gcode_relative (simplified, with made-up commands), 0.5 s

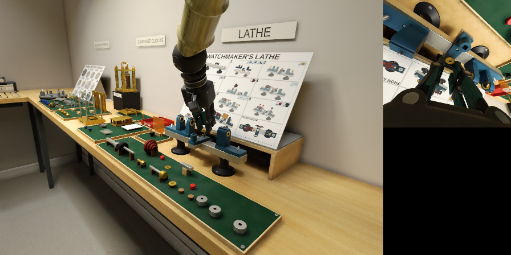R 848 -110 119, 48 10 -87, -21 98 0, 19. Base. Camera 312 -523 305, 72 63 -29, 67 -74 3

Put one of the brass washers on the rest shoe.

G91 G1 X8.9 Y4.1 Z-5.2 A0.0 B-0.2 C-1.3 S15.4
